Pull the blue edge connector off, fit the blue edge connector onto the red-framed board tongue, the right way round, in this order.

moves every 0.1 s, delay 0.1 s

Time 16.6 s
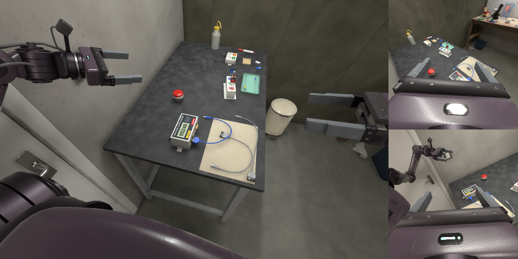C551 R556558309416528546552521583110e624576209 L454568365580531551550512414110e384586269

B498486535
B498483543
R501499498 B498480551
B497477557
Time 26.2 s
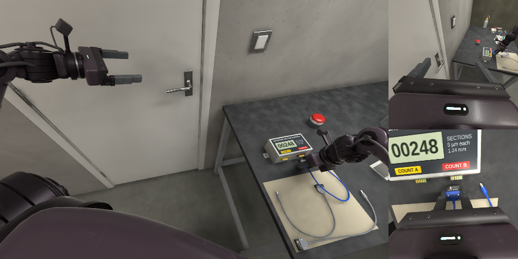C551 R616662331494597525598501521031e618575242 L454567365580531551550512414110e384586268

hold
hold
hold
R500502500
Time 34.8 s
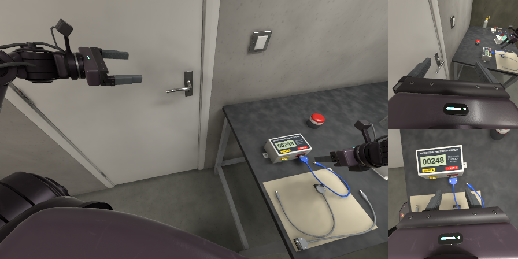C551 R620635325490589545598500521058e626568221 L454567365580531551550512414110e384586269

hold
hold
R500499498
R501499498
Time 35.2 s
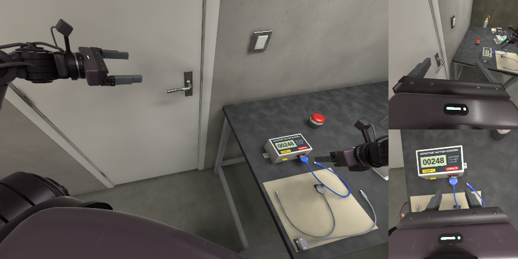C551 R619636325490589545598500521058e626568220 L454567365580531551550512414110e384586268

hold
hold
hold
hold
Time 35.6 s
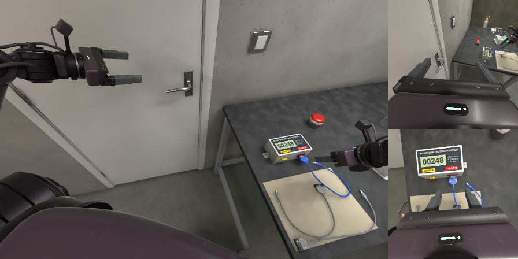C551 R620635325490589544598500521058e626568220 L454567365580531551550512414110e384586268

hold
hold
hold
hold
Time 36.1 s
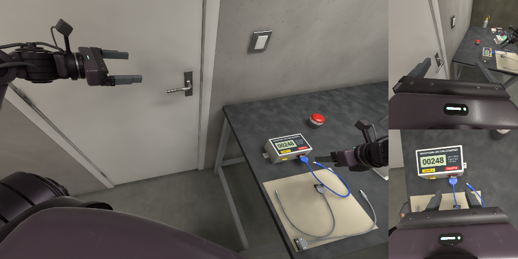C551 R620635325490589545598500521058e626568220 L454567365580531551550512414110e384586268

done
